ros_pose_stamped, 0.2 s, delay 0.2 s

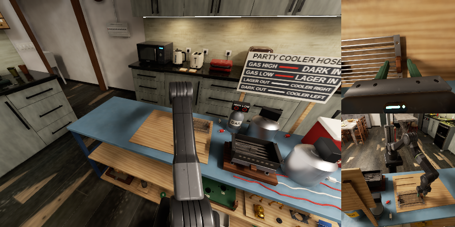R 741 139 862, 0 0 -100, 8 100 0, 50. Base. Camera -82 23 1517, 79 20 -58, 25 -97 0
pose: {position: {x: 0.7411, y: 0.1389, z: 0.8625}, orientation: {x: -0.040, y: -0.999, z: 0.000, w: 0.003}}
gripper: {position: 0.0497}
base: {forward: 0.0000, left: 0.0000, turn_left: 0.000}

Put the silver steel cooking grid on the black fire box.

pose: {position: {x: 0.7410, y: 0.1391, z: 0.8625}, orientation: {x: -0.040, y: -0.999, z: -0.001, w: 0.002}}
gripper: {position: 0.0097}
base: {forward: -0.0001, left: -0.0002, turn_left: 0.000}
